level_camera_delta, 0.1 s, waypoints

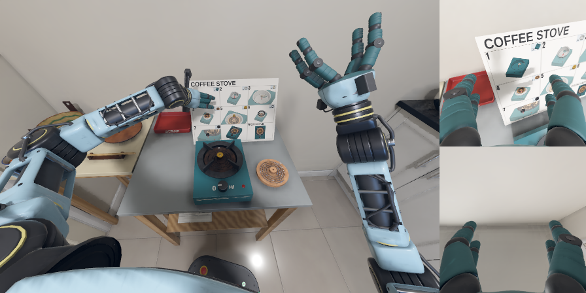R 224 77 353, -28 -66 70, -96 25 -15, 112, tips 19 -66 131, 19 66 131, -19 66 131, -19 -66 131. L -95 331 555, 18 58 80, 97 0 -23, 112, tips 19 66 131, 19 -66 131, -19 -66 131, -19 66 131. Base. Head 14 48. Camera 559, 0 74 67, 100 0 0

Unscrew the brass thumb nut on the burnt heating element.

R424592560436459573500t500500500i500500500m500500500r500500500 L500500500501500500500t500500500i500500500m500500500r500500500 B500500500 E497497
